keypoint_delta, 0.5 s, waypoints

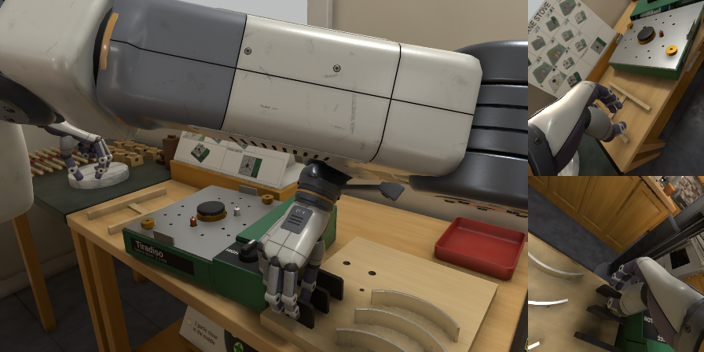R 37 352 438, -2 100 -2, -66 -3 -75, 20, tips 15 29 125, 24 65 125, 6 64 125, -10 40 66, -21 39 59. L -404 268 788, 0 100 -1, -93 0 -36, 24, tips 15 -28 124, 24 -67 125, 6 -67 125, -10 -40 66, -22 -39 60. Base. Camera 1186, -1 34 94, 100 3 0

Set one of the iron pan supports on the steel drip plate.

R500503499492499493506500509t500506500i500496500m500495500r500500500l500500500 L500500500496500498504500501t500500500i500500500m500501500l500500500 B500500500
